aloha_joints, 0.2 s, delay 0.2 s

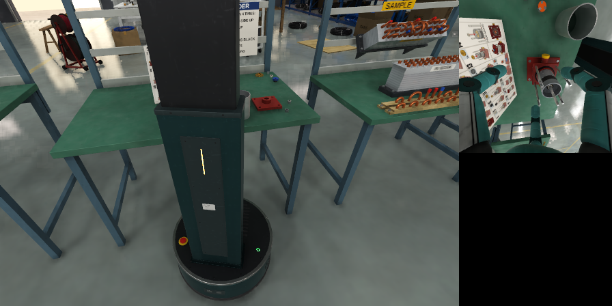R joints -14 17 119 -9 -108 -162, 437 91 1069, -18 7 -98, -97 13 19, 101, tips 0 -63 153, 49 28 153, -49 28 153. Torso joints 824. Base. Camera -685 -167 1328, 78 13 -62, 14 -99 -3
[-0.252, 0.300, 2.083, -0.162, -1.889, -2.826, 0.68, 0.000, -0.063, 0.153, 0.049, 0.028, 0.153, -0.049, 0.028, 0.153, 0.824, 0.000, 0.000, 0.000]

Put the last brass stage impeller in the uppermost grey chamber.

[-0.003, 0.436, 1.864, -0.130, -1.752, -2.717, 0.47, 0.000, -0.050, 0.153, 0.033, 0.019, 0.143, -0.033, 0.019, 0.144, 0.824, 0.000, 0.000, 0.000]
